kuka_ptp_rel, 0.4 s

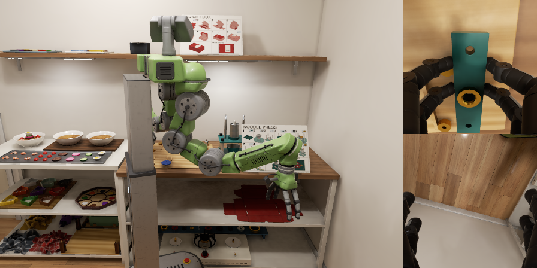R joints 37 -24 74 66 109 161 -19, 378 -422 927, 0 0 -100, 0 100 0, 126, tips 18 -74 147, 18 74 147, -18 74 147, -18 -74 147. L joints 99 2 56 43 136 126 13, 8 667 846, 0 0 -100, -92 40 0, 31, tips 19 23 146, 18 -24 146, -18 -24 146, -18 23 146. Torso joints 716. Base. Camera -232 -1230 1522, 31 90 -30, 95 -32 1

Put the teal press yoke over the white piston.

R: PTP_REL {A1 0.02, A2 -0.10, A3 0.07, A4 0.06, A5 -0.01, A6 0.02, A7 -0.03}
L: PTP_REL {A1 -10.48, A2 -6.83, A3 10.50, A4 1.97, A5 -6.53, A6 9.88, A7 -7.58}
L: GRIP(16.5)
